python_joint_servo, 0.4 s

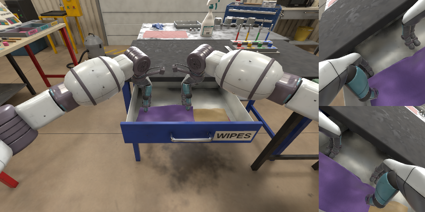R joints 112 36 -77 87 67 -84 49, 838 -136 761, -37 0 -93, 93 0 -37, 47, tips 21 24 153, 30 91 154, 6 91 155. L joints 105 28 -67 85 58 -90 50, 837 65 753, -37 0 -93, -93 1 37, 46, tips 21 -25 153, 30 -91 155, 6 -92 154. Torso joints 276. Base. Head 0 40. Camera 264 0 1235, 77 0 -64, 0 -100 0
right.servo_j([1.954, 0.632, -1.344, 1.511, 1.167, -1.459, 0.860])
right.gripper.move(0.047)
right.move_thumb(0.021, 0.024, 0.153)
right.move_index(0.030, 0.091, 0.154)
right.move_middle(0.006, 0.091, 0.155)
left.servo_j([1.832, 0.490, -1.172, 1.485, 1.012, -1.574, 0.874])
left.gripper.move(0.046)
left.move_thumb(0.021, -0.025, 0.153)
left.move_index(0.030, -0.091, 0.155)
left.move_middle(0.006, -0.092, 0.154)
torso.move(0.276)
base.move(0.000, 0.000, 0.000)
head.move(0.000, 0.699)

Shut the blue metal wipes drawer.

right.servo_j([1.967, 0.638, -1.357, 1.516, 1.184, -1.450, 0.865])
right.gripper.move(0.046)
right.move_index(0.030, 0.091, 0.155)
left.servo_j([1.835, 0.493, -1.169, 1.494, 1.015, -1.581, 0.878])
head.move(-0.002, 0.699)
